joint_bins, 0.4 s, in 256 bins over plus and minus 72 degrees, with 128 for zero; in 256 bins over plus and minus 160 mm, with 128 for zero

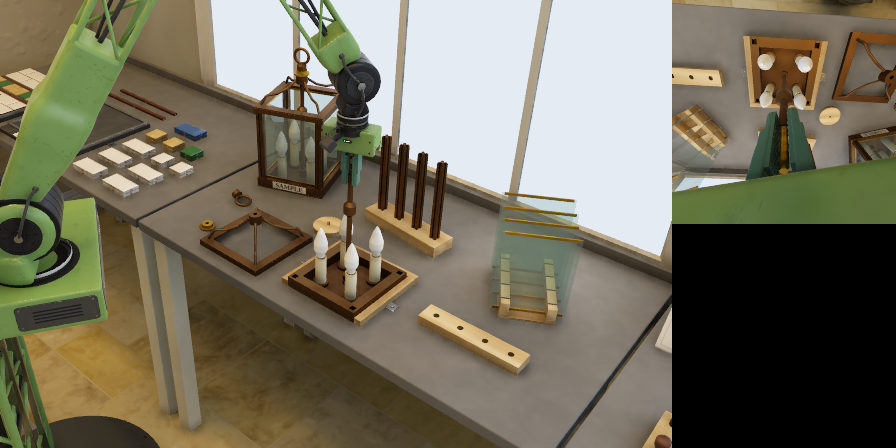R joints 3 28 120 0 33 127, 708 -39 264, 0 0 -100, -76 65 0, 11. Torso joints 678. Base. Camera 258 -1290 1029, 27 80 -54, 95 -31 2

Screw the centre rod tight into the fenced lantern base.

128 128 128 128 128 186 52 128 128 128 128
